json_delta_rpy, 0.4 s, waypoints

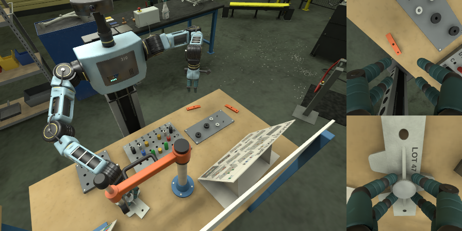R 593 -238 29, 12 4 -99, -34 94 0, 21, tips 19 -18 130, 19 19 130, -19 19 130, -19 -19 131. L 316 329 215, 0 0 -100, 71 -70 0, 40, tips 19 28 131, 19 -28 131, -19 -28 131, -19 28 131. Base. Camera 939 -170 862, -58 33 -74, 54 84 -5

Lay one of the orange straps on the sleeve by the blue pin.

{"right": {"position": {"x": 0.2, "y": -0.5, "z": 39.9}, "rotation": {"roll": -0.1, "pitch": 0.1, "yaw": 0.4}, "grip": 0.02, "thumb": {"thumb_x": -0.3, "thumb_y": 9.7, "thumb_z": -3.5}, "index": {"index_x": 0.0, "index_y": -14.4, "index_z": -5.2}, "middle": {"middle_x": 0.0, "middle_y": -18.6, "middle_z": -7.6}, "ring": {"ring_x": 0.0, "ring_y": 18.6, "ring_z": -7.5}}, "left": {"position": {"x": -0.2, "y": -0.3, "z": 0.2}, "rotation": {"roll": -0.3, "pitch": 0.2, "yaw": 0.0}, "thumb": {"thumb_x": 0.0, "thumb_y": 0.6, "thumb_z": -0.1}, "index": {"index_x": 0.0, "index_y": -0.5, "index_z": -0.1}, "middle": {"middle_x": 0.0, "middle_y": 1.3, "middle_z": -0.8}, "ring": {"ring_x": 0.0, "ring_y": 0.1, "ring_z": -0.1}}, "base": {"forward": 0.7, "left": -0.6, "turn_left": 0.0}}
